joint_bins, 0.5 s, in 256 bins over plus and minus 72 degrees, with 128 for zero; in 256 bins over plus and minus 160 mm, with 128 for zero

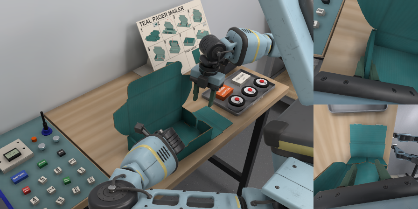R joints 110 30 -83 93 -90 92 -37, 519 -118 123, 1 7 -100, -99 -17 -2, 51. L joints 106 42 -105 115 37 -66 84, 548 167 24, 63 -5 -78, -9 -100 0, 10. Torso joints 449. Base. Camera 0 658 824, 55 -56 -62, -71 -70 1

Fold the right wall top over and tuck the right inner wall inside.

127 138 128 131 128 132 57 58 128 128 128 128 128 128 128 20 128 128 128 128
